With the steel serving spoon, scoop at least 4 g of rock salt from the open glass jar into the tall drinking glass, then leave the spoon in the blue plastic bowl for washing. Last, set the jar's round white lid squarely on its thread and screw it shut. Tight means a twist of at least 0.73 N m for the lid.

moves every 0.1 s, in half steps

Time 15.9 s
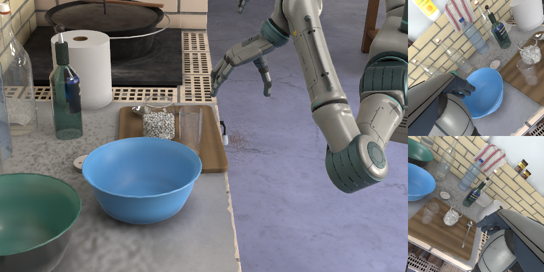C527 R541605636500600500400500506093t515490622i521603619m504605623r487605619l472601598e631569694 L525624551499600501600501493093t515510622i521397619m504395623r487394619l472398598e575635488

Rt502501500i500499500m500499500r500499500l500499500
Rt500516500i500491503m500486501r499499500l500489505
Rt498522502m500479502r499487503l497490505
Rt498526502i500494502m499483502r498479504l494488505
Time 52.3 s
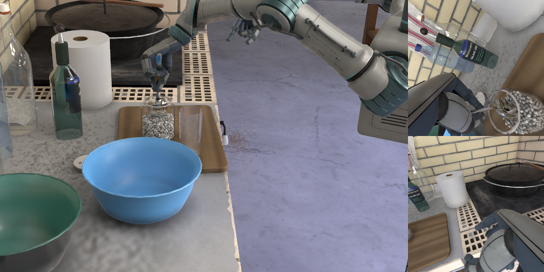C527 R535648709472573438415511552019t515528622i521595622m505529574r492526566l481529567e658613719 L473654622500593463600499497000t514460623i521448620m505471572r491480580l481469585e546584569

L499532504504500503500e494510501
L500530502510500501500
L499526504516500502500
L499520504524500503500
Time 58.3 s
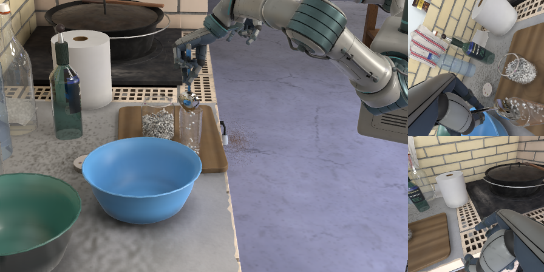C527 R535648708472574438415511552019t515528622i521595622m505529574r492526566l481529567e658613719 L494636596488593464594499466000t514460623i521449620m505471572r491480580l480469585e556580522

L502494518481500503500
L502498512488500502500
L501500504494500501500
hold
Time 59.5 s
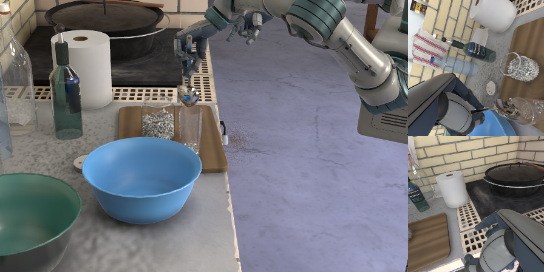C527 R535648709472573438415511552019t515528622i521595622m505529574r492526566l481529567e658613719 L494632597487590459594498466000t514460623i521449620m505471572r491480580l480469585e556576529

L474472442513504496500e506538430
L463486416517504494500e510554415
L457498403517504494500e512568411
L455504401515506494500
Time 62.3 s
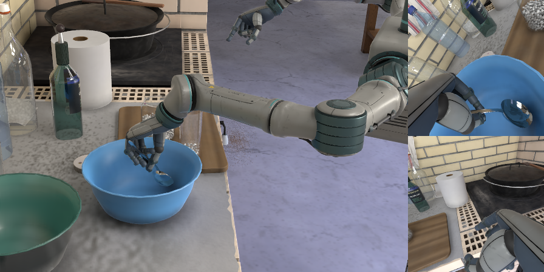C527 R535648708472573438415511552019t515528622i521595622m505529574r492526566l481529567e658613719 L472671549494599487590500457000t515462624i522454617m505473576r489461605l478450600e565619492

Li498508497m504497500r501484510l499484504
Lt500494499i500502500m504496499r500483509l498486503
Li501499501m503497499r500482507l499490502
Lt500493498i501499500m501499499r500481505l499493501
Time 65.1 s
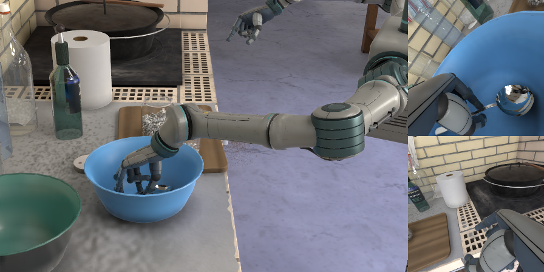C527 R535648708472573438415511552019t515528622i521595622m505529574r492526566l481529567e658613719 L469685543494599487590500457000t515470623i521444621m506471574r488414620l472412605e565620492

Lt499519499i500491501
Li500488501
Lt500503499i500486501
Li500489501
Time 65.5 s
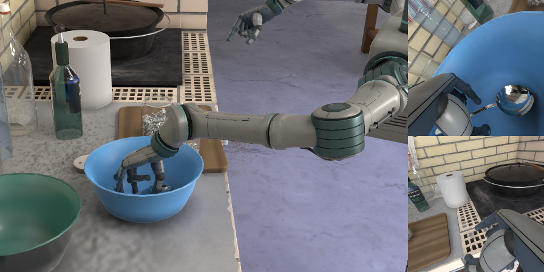C527 R535648708472573438415511552019t515528622i521595622m505529574r492526566l481529567e658613719 L469685543494599487590500457017t515483622i521430622m506471574r488414620l472412605e565620492

hold
hold
hold
L498486500
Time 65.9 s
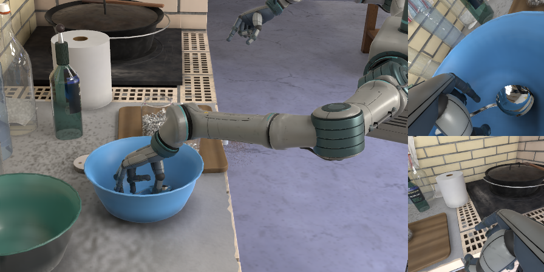C527 R535648708472573438415511552019t515528622i521595622m505529574r492526566l481529567e658613719 L469685543494599487590500457019t515483621i521426623m506471574r488414620l472412605e565620492

L498468502
L500442502
L500420500
L500408500
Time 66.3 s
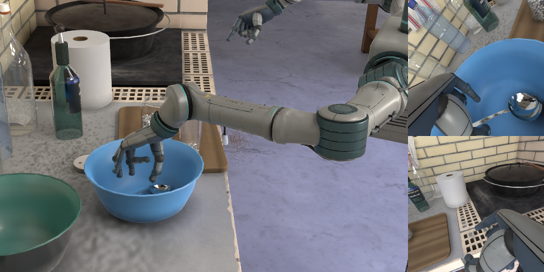C527 R535648708472573438415511552019t515528622i521595622m505529574r492526566l481529567e658613719 L469671543494599487590500457019t515483621i521426623m506471574r488414620l472412605e566620492

L500410500
L498432502
L498458500
L500482500
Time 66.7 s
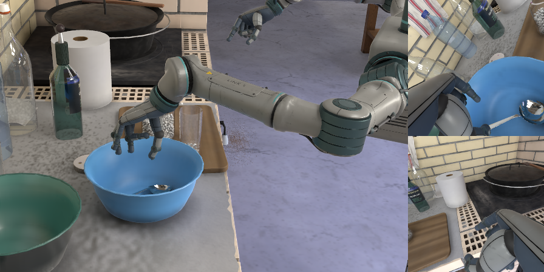C527 R535648709472573438415511552019t515528622i521595622m505529574r492526566l481529567e658613719 L469658543494599487590500457019t515483621i521426623m506471574r488414620l472412605e566618492

L500494500
hold
hold
Rl502500498
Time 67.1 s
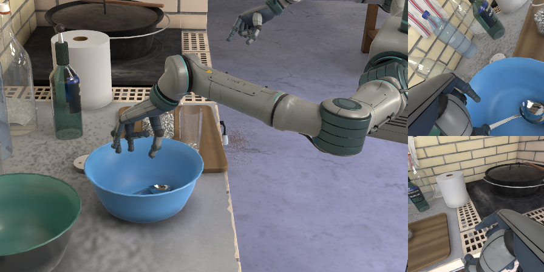C527 R535648708472573438415511552019t515528622i521595622m505529574r492526566l481529567e658613719 L469658543494599487590500457019t515483621i521426623m506471574r488414620l472412605e566618492

Rt500493502i500506498m500503506r500500503
Rt499473503i500518492m500519526r498507520l501502504
Rt499452496i500528485m499553541r496538546l496519528
Rt498448485i500528480m497589525r492580541l490556536
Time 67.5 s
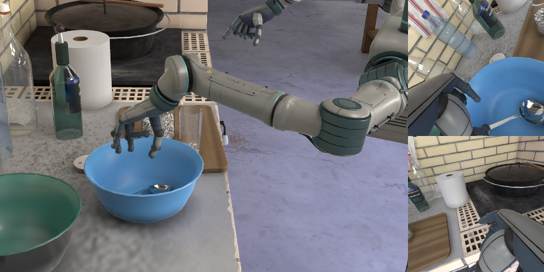C527 R535648708472573438415511552082t514492623i521618612m503562610r489545602l480537585e658613719 L469658543494599487590500457019t515483621i521426623m506471574r488414620l472412605e566618492

Rt500461481m498579505r497591513l487587508
Rt500481486i500508491m501550489r500565492l491575484
Rt502493493m501521490l495542475
Rt501498497r501513492l499513486
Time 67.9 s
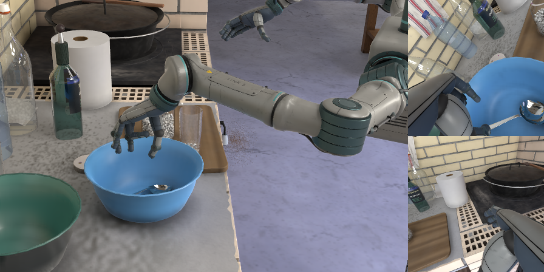C527 R535648708472573438415511552093t514464607i521630600m504628605r487625605l468620582e658613719 L469658543494599487590500457019t515483621i521426623m506471574r488414620l472412605e566618492

R498500498t501500499i500499501m500502500r500506496l501503496 L498500502t500503500i500493500m500492521r499505500l500505501
R491504491498498502500t500504502i500498502m500498501 L492498511502500500500t500515500i500482499m499453547r499493500l500495498
R481508479495498503500t500501500i500499500m501500500 L485498524t500523501i500473497m498429545r500481500l500488495
R463514459493496505500i500499500m501500500 L468494544504498499500t500522500m499438525e465458532
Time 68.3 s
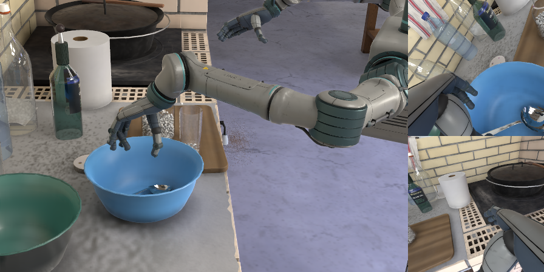C527 R532649705471572436414510551093t515465607i521629600m504630604r487631601l469623578e656612720 L467657547494599488590500457074t515500622i521404621m504419623r487402620l472406602e564615493

R448522440489494507500m500501500 L455492562506496497500t500513500i500488497m500469504l500491496
R437526433486494510500i500500501 L447492574506494497500m500487499
R433528428486494512500 L443488579506494499500
R433526426486494512500 L442488581506496499500
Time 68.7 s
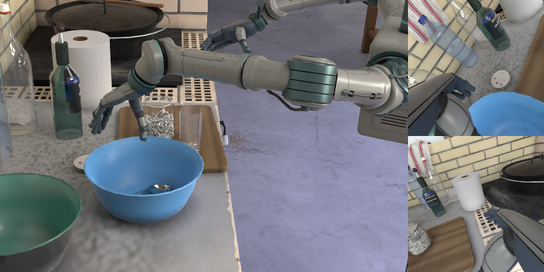C527 R519654689470563428411509545093t515465606i521629601m504631604r487631601l469623578e643608719 L455655563498600493592499461093t515509622i521397619m504397623r488396620l472400599e553602507

R433526426486494510500m500499500 L444490581508496499500
R434526424484494510500 L443500579508496499500
R431526426484494512500 L444512573506496499500e452510584
R431528426486492512500 L447530565506496501500e455526579
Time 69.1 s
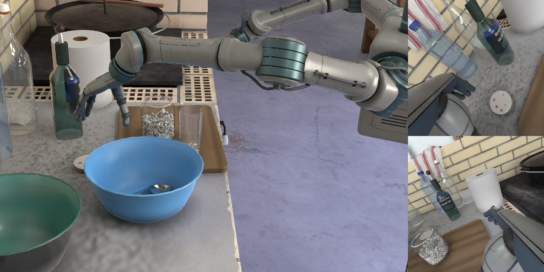C527 R504660672470552420408506539093t515465606i521629601m504630605r487631601l469623578e626612718 L443656581500600498593499463093t515509622i521397619m504396623r488396620l472400599e541600527

R431528426486492512500 L452548556504496501500
R433526426486494510500 L458562541
R432526424486494510500 L466570528502498500500
R435524427486494512500e439580461 L474576515
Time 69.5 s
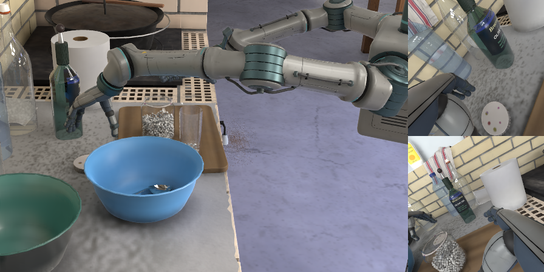C527 R489665655472542414405503532093t515465606i521629601m504630605r487631601l469623578e610626712 L435670589501600499594499465093t515509622i521397619m504396623r488396620l472400599e535609542

R441524433486494510500e444582454 L479574507502500502500
R454518451491496509500e459560460 L486556502
R472510470493498505500e476538472 L492536501
R488504486 L498516500
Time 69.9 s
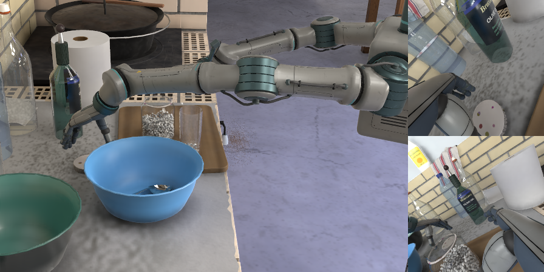C527 R481668646473534410404501529093t515465606i521629601m504630605r487631601l469623578e601639704 L432682590500600500594500465093t515509622i521397619m504396623r488396620l472400599e533617547

hold
L500498500
hold
hold
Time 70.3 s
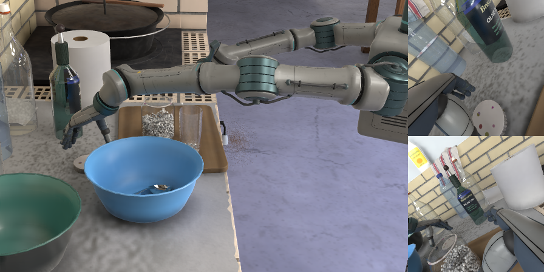C527 R481668645472534410404500530093t515465606i521629601m504630605r487631601l469623578e601639703 L432681590500600500594500465093t515509622i521397619m504396623r488396620l472400599e533617547

R495506489t500506504i500494505m500496504r500496504l501496505 L498516500
R491512477 L496530499
R487520466i500494505m500496504r500495504l501497504 L496538499
R483524459t500504505i500495504m500496504r500495504l501498503 L496540499
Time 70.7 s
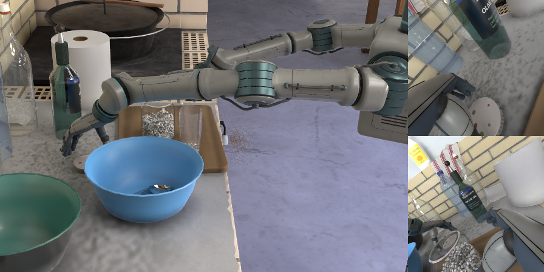C527 R479671641472534410404500530093t515470610i521623606m504626608r488627605l470619583e598641701 L431687590500600500594500465093t515509622i521397619m504396623r488396620l472400599e532621549

R484524455t500504505i500495504m500495504r500495504l501498503 L498536500
R484524453i500495504m500495504r500496504l501496504 L500528500
R484524453t500505502i500495504m500495504r500496504l501496505 L500514500
R484524455i500495503m500495503r500495504l501496504
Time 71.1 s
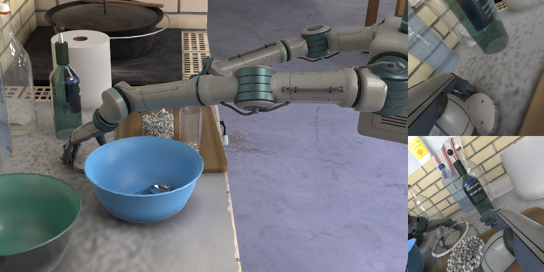C527 R475677630473534410404501529093t515475615i521616612m504619614r488620610l471615588e593644694 L431693590500600500594500465093t515509622i521397619m504396623r488396620l472400599e532624551

R487520462t500503501i500495504m500495504r500493504l501497503
R490514472i500495503m500495503r500493504l501495504
R494508487t500501500i500495503m500496503r500494504l500495504
Rt500502500i500494504m500495503l500495504
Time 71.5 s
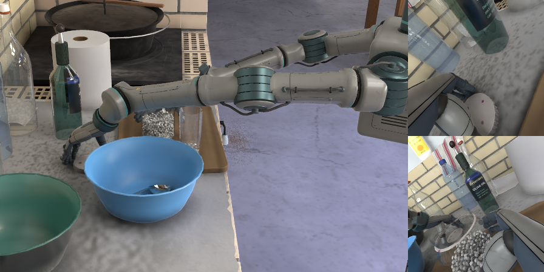C527 R473679625472534410404501530093t515479616i521609616m504613618r488612616l472609593e590646689 L431693590500600500594500465093t515509622i521397619m504396623r488396620l472400599e532624551

R500500500t500504501i500495503m500496503r500496503l500495504
Rt500505502i500494503m500496503r500494503l500495504
Rt500504503i500494503m500495503r500493503l500495503
Rt500504503m500495503r500494502l500494504
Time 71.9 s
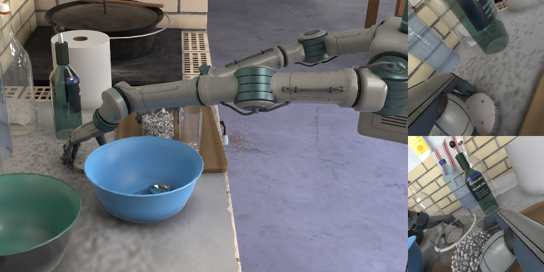C527 R473679625472534410405500530093t515484619i521602619m504607622r488605619l472603598e590646689 L431693590500600500594500465093t515509622i521397619m504396623r488396620l472400599e532624551

Rt500504502i500496501m500494501r500496501
Rt500506503i500501500m500494501r500495500l500498501 Lt500498500i500502501m500502500r500502500l500502501
Rt500506502i500502499m500495500r500496500l500499501 Lt500495500i500504501m500505500r500504500l500503502
Rt500505501i500503499m500495500r500496500l500497502 Li500504501r500504500
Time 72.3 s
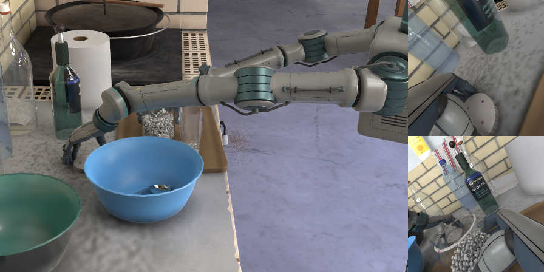C527 R473679625472534410405500530093t515490622i521603619m504601623r488600620l472599600e590646689 L431693590500600500594500465091t515506622i521400620m504399623r488399620l472402600e532624551

Rt500505500m500496500r500496500 Lt500496500i500503501m500505500r500504500
Rm500495500r500496500l500496502 Lt500496500i500500501m500505500r500504500l500503501
Rt500505500m500495500r500496500l500496502 Lt500496500m500505500r500504500l500503502
Rt500501500m499500500r500501500 Lt500496500i500503501m500505500r500504500l500502501
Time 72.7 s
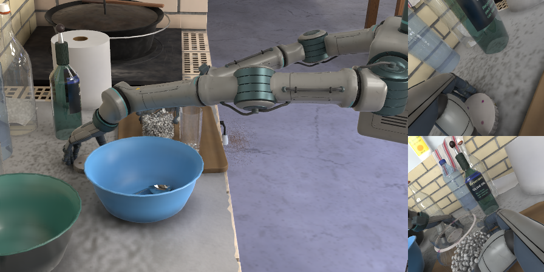C527 R473679625472534410404500530091t515494622i521604619m504597623r488596619l472594602e590646689 L431693590500600500594500465083t515501622i521401621m504405623r488404620l472405602e532624551

Rt500515501i500493502m500497500r500498500l501500500 Lt500496500i500504501m500505500r500504500
Rt501535499i500483504m500490500r500495501 Lt500496500i500505501m500505500r500504500l500503501
Rt503554492i499474504m500484500r500492501 Lt500501500i500504501m499500500
Rt503554491i499475503m500483499r500491501 Li500502501m500499500r500503500
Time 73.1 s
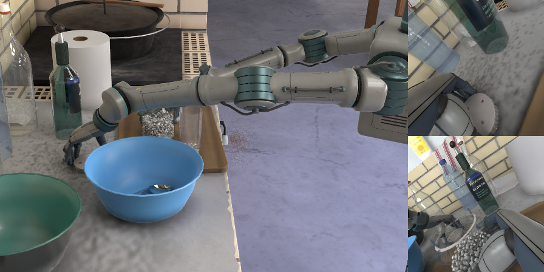C527 R473679625472534410404500530086t515497622i521599620m504596623r488596620l472594602e590646689 L431693590500600500594500465078t515500622i521407622m504407623r488408620l472408603e532624551

Rt503554490m500482499 Li500512501r500503500l500499500
Ri500476503 Li500504501r500504500
Rl500499500 Lt500497500i500504501m500501500r500505500l500501501
Rt503555489 Lt501474499i500511501m500507500l500507502
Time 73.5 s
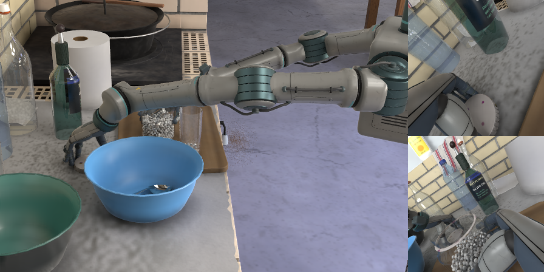C527 R474679625472534410404500530085t515497623i521599620m504596623r487596620l473594602e590646689 L431693590500600500594500465077t515501622i521410623m504407623r488413620l472408603e532624551

Lt502456493i499523500m500512499
Lt504447487i499531498m500515498r500506500
L500492500m500515499r500507500
L502476502t503448486i499533497m501517498l500502501
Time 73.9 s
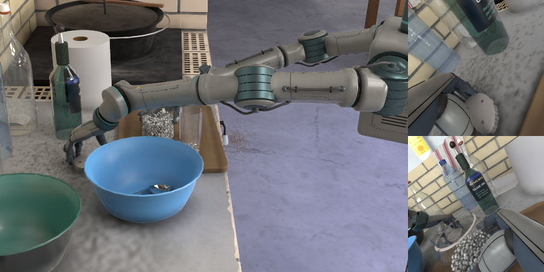C527 R473679625472534410404500530085t515497623i521599620m504596623r487596620l472593602e590646689 L431691590500600500594500465072t516497623i522411623m503409623r487414620l472414605e532624550

L504448503r501507499
L505420505m501518498
L507402507r501508500e505450480
L507396509e508454485
